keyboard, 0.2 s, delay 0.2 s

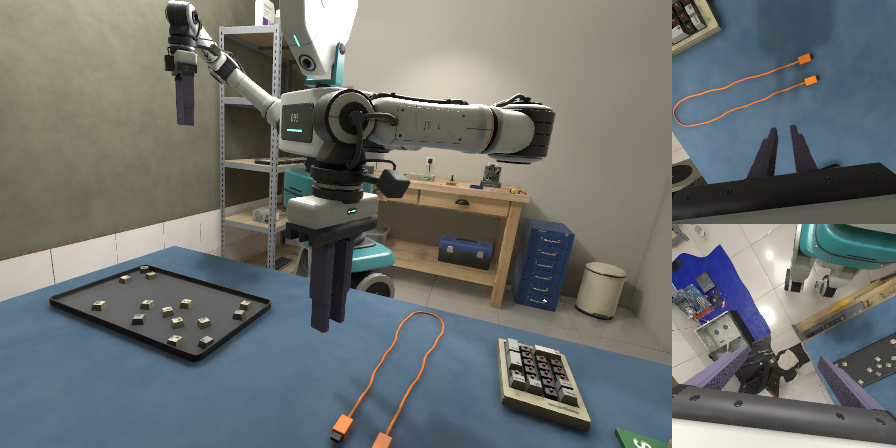R -415 -9 986, 0 100 0, 51 0 -86, 128. L 8 238 424, 0 100 1, -62 1 -78, 23. Camera 316, 2 25 97, 100 -8 0

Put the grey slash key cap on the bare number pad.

L> a51 f8 w6 q4
